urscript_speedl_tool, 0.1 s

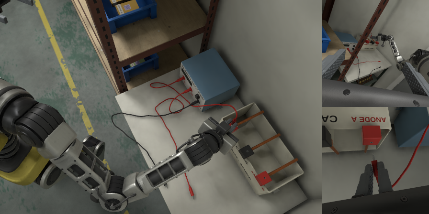R 223 818 276, 62 55 57, -71 7 70, 11. L -466 632 598, 92 7 -38, -34 -32 -89, 110. Base. Camera 1027, -1 92 38, 100 1 0

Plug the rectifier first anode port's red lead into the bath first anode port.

speedl(in_tool([-0.004, -0.005, 0.022, 0.05, -0.23, 0.28]), a=5) # right
rq_move(255) # right
speedl(in_tool([0.000, 0.000, 0.000, 0.00, 0.00, 0.00]), a=5) # left
rq_move(0) # left
set_base([0.000, 0.000, 0.00])
